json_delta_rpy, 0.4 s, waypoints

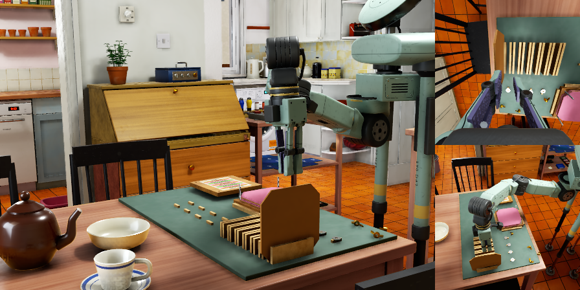R 632 503 961, -3 7 -100, 39 -92 -8, 22. Base. Camera 946 1600 1199, -14 -98 -16, -99 15 -2

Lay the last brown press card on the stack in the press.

{"arm": {"position": {"x": 3.7, "y": 31.7, "z": 0.1}, "rotation": {"roll": -4.0, "pitch": -2.2, "yaw": -0.2}}, "base": {"forward": 0.1, "left": 0.0, "turn_left": 0.0}}
